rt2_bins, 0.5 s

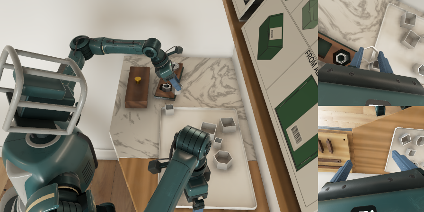R 370 -300 247, 0 0 -100, 0 100 0, 110. L 551 325 123, 49 -11 -86, -19 -98 2, 40. Base. Camera 162 -763 986, 21 73 -65, 96 -27 0

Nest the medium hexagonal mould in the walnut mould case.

0 128 128 128 128 128 128 0 119 191 124 128 129 165 181 128 128 128
